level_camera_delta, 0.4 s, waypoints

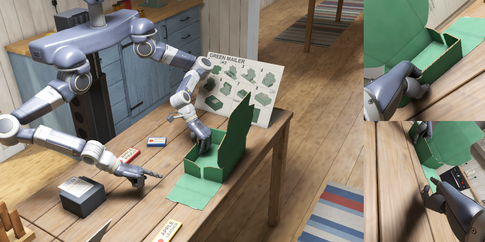R -218 940 1104, 17 97 -15, 96 -13 24, 0, tips 38 83 86, 27 143 98, 5 40 64, -10 38 59, -21 38 54. L 25 935 1334, -3 100 -5, -78 1 62, 0, tips 16 -39 123, 21 -51 126, 3 -50 124, -12 -47 121, -28 -49 109. Base. Camera 959, -3 50 86, 100 6 0

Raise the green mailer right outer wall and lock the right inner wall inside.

R503525494499501494500t500500500i501503496m500499500r500499500l501500500 L499504500501500501500t501466482i497523488m501506497r501505497l500500500 B500500500
